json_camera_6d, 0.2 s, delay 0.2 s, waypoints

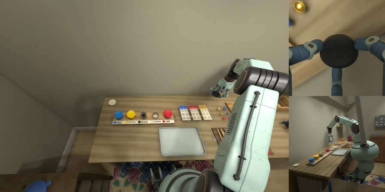R 561 -19 827, 0 61 79, -38 -73 57, 51, tips 0 -31 146, 31 19 146, -29 17 146. Base. Camera 734, 0 -62 -79
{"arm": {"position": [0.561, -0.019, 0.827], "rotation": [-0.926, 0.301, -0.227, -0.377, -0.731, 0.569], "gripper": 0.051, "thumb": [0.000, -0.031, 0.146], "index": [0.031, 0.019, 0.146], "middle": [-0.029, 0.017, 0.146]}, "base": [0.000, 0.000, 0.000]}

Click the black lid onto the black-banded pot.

{"arm": {"position": [0.451, -0.001, 0.800], "rotation": [-0.926, 0.298, -0.230, -0.376, -0.733, 0.567], "gripper": 0.037, "thumb": [0.000, -0.001, 0.132], "index": [-0.007, -0.004, 0.123], "middle": [0.009, -0.005, 0.122]}, "base": [-0.001, 0.000, 0.000]}
